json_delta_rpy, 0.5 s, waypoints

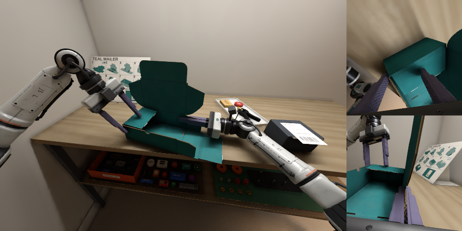R 595 52 58, 16 99 -4, 99 -16 -1, 2. L 503 252 81, 19 -41 -89, 87 -34 34, 78. Base. Head 10 34. Camera 157 15 366, 82 15 -55, 18 -98 0

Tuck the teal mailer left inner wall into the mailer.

{"right": {"position": {"x": -0.6, "y": 1.6, "z": -1.1}, "rotation": {"roll": -0.3, "pitch": -0.1, "yaw": 0.3}, "grip": 0.00}, "left": {"position": {"x": -0.2, "y": 8.2, "z": -4.7}, "rotation": {"roll": 4.1, "pitch": 1.8, "yaw": -16.1}, "grip": 0.68}}
